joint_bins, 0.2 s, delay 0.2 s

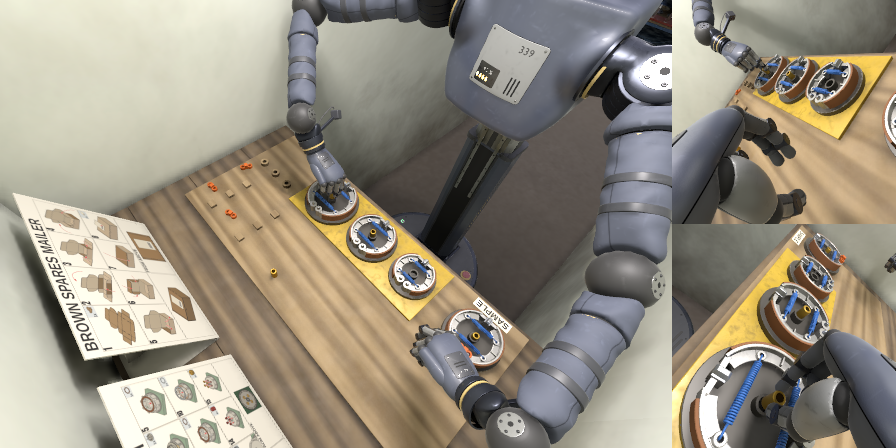R joints 63 62 -95 106 105 -42 -63, 404 -196 79, 0 2 -100, -1 100 2, 3, tips 15 34 125, 15 61 126, 7 44 65, -10 41 58, -21 40 53. L joints 55 33 -41 46 98 -103 -113, 565 273 144, 1 -24 -97, 44 87 -21, 31, tips 15 -24 124, 24 -70 125, 7 -70 126, -10 -40 66, -22 -39 60. Torso joints 786. Base. Camera 806 239 800, -39 -40 -83, -75 66 3

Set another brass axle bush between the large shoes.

129 127 124 126 129 131 126 0 128 128 128 128 128 128 128 128 128 128 128 128 128 128 128 128 128 128 127 128 128 127 83 128 128 128 128 128 128 128 128 128 128 128 128 128 128 128 129 128 128 128
